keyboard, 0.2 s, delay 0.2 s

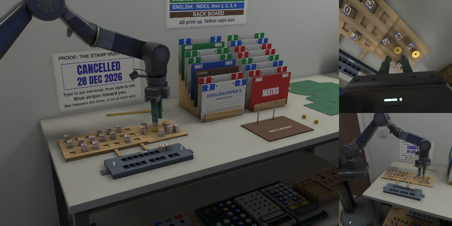R -45 426 1067, 0 100 -1, 30 1 95, 31. Base. Camera 1343, 0 36 93, 100 0 0

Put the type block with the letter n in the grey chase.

> a2 f5 w20 q14
